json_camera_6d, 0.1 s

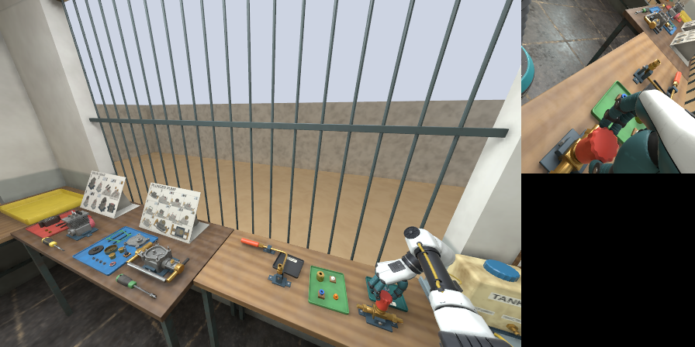R 436 425 607, 1 94 35, -99 -4 11, 39, tips 16 20 124, 25 74 126, 6 74 126, -10 43 56, -22 42 51. Base. Camera 735, 0 -94 -35
{"arm": {"position": [0.436, 0.425, 0.607], "rotation": [-0.113, 0.352, -0.929, -0.994, -0.035, 0.107], "gripper": 0.039, "thumb": [0.016, 0.020, 0.124], "index": [0.025, 0.074, 0.126], "middle": [0.006, 0.074, 0.126], "ring": [-0.010, 0.043, 0.056], "little": [-0.022, 0.042, 0.051]}, "base": [0.000, 0.000, 0.000]}

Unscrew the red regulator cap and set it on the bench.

{"arm": {"position": [0.436, 0.426, 0.609], "rotation": [-0.321, 0.336, -0.886, -0.947, -0.104, 0.304], "gripper": 0.051, "thumb": [0.015, 0.013, 0.124], "index": [0.024, 0.080, 0.126], "middle": [0.006, 0.080, 0.126], "ring": [-0.010, 0.042, 0.059], "little": [-0.022, 0.041, 0.053]}, "base": [0.000, 0.000, 0.000]}
